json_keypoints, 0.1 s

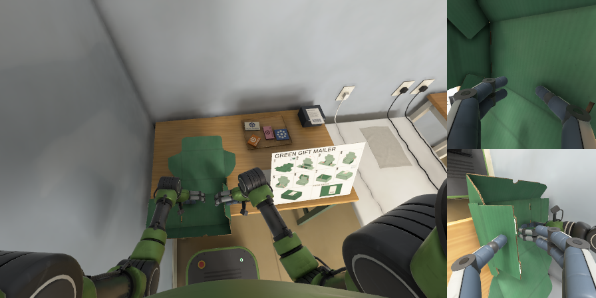R 347 -31 164, 0 67 -74, 1 74 67, 47, tips 0 -33 145, 12 31 147, -12 31 147. L 405 87 37, 0 -63 -77, 0 77 -63, 45, tips 0 32 145, 12 -31 147, -12 -31 147. Base. Camera 97 -7 1023, 51 -5 -86, -10 -99 0
{"right": {"points": [347.0, -111.3, 252.9, 347.2, -55.6, 141.5, 347.5, -6.2, 186.0], "thumb": [0.0, -32.9, 145.5], "index": [11.5, 30.7, 146.7], "middle": [-11.5, 30.8, 146.7]}, "left": {"points": [405.0, 162.6, 130.3, 404.5, 111.9, 16.8, 404.6, 61.3, 58.2], "thumb": [0.0, 31.7, 145.5], "index": [11.5, -30.8, 146.8], "middle": [-11.5, -30.8, 146.8]}, "base": [0.0, 0.0, 0.000]}

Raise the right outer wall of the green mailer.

{"right": {"points": [347.2, -105.2, 249.7, 347.5, -46.2, 140.2, 347.8, 1.1, 185.1], "thumb": [0.0, -31.5, 145.3], "index": [11.5, 30.7, 147.0], "middle": [-11.5, 31.1, 146.8]}, "left": {"points": [404.0, 161.5, 123.7, 403.6, 114.4, 6.6, 403.8, 54.2, 57.2], "thumb": [0.0, 44.6, 147.3], "index": [11.5, -31.2, 146.9], "middle": [-11.5, -31.2, 146.9]}, "base": [0.0, 0.1, 0.000]}
